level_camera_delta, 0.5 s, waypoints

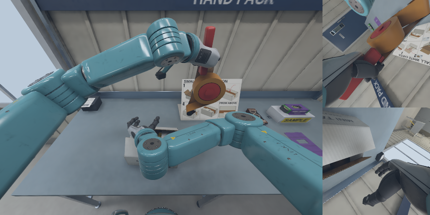R -61 342 301, 26 25 93, -93 34 17, 80, tips 15 -1 124, 21 94 126, 4 94 125. L 149 116 413, 24 12 96, -94 -23 26, 0, tips 45 -69 100, 19 -31 88, 6 -30 78. Base. Head 0 42. Camera 620, 0 67 74, 100 0 0

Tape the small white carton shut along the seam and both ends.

R489527488464547594501t500499500i500500500m500499500 L500499500499500500500t495487484i500501499m500499491 B500500500
